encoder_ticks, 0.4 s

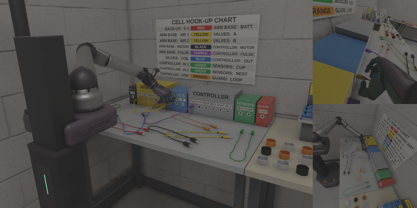R joints -45 76 -60 78 21 40 108, 679 -12 62, 40 -4 -92, -8 -100 1, 15, tips 16 25 107, 18 66 108, 7 44 67, -10 42 60, -22 40 54. Torso joints 694. Base. Camera -580 -785 509, 79 54 -29, 56 -83 -4
1538,2911,1365,2933,2292,2506,3281,15,16,25,107,18,66,108,7,44,67,-10,42,60,-22,40,54,694,0,0,2048

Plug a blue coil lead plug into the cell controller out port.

1426,2707,1430,3255,2247,2168,3073,11,18,29,106,18,65,108,7,43,74,-10,41,65,-21,39,59,694,0,0,2048
